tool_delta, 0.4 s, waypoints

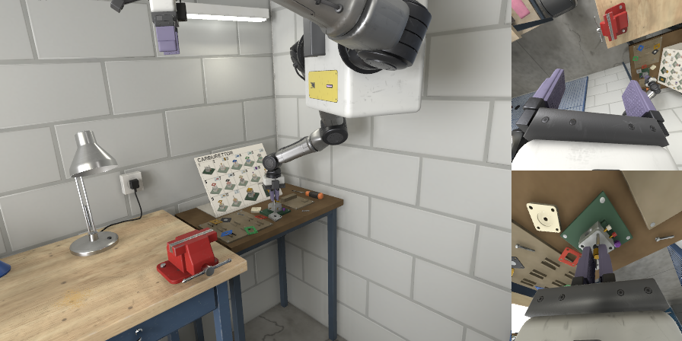R 51 554 1496, -1 100 0, 99 1 16, 11. L -198 -73 851, 0 100 0, -16 0 99, 94. Base. Camera 618, -2 27 96, 100 6 0

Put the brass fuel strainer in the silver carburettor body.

R500500511500500500497 L500500500 B500500500
